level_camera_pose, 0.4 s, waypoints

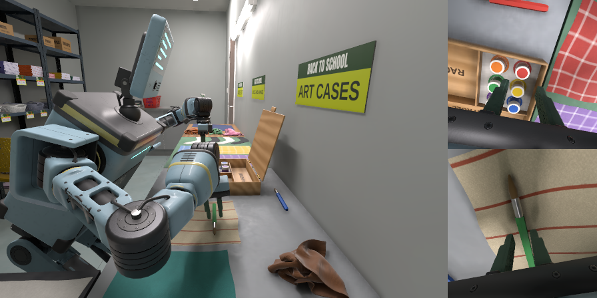R -23 373 671, 13 98 17, -99 14 -6, 27. L -99 265 1134, 0 100 0, -6 0 100, 45. Base. Camera 398, 0 23 97, 100 -2 0
R494593418513598517401514494027 L475566534500600500494500600045 B500500500

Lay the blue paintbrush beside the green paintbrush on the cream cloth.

R502583420512598517401514493027
